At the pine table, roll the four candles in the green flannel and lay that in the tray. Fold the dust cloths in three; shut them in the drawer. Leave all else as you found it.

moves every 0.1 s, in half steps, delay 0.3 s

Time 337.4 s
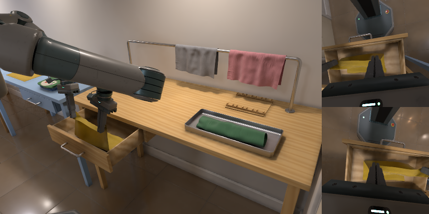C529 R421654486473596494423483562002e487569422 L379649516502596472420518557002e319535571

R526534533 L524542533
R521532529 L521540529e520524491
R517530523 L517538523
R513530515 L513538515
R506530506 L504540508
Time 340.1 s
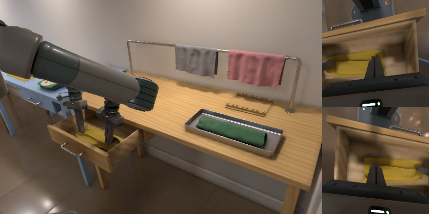C529 R425673490474596495423483562002e481579424 L383673521502596473420518557002e321555566

R472414461e525462485 L470404463e481438519
R464416452 L464406454
R462418450 L460408452
R466424454 L464416456
R476430465 L472424467
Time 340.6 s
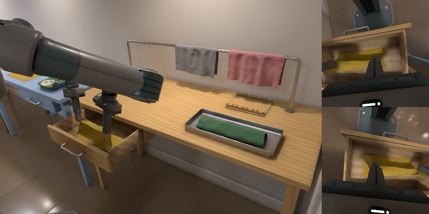C529 R424656489474597495423483562002e485571424 L382654520502596473420518557002e318543570

R487440481 L485436483
R500448500 L498444498
R506460508 L504458506e502470502
L506474508e502478502
Le508486500
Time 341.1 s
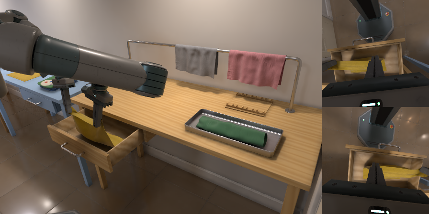C529 R418642482474596495423483562002e489565421 L376638513502596473420518557002e313533572

hold
hold
hold
hold
hold
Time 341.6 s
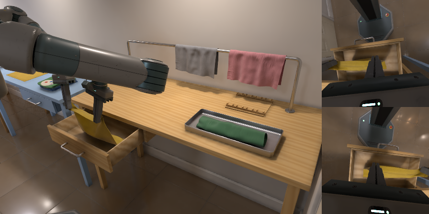C529 R419638483474596495423483562002e490563422 L377634514502596472420518557002e313528573

hold
R504512506 L504514506
R511524516 L511528514
R519538525 L517542525
R526544533 L524546533
R528546535 L526550537
R528546537 L528552537
R528546537e487514521 L528552537
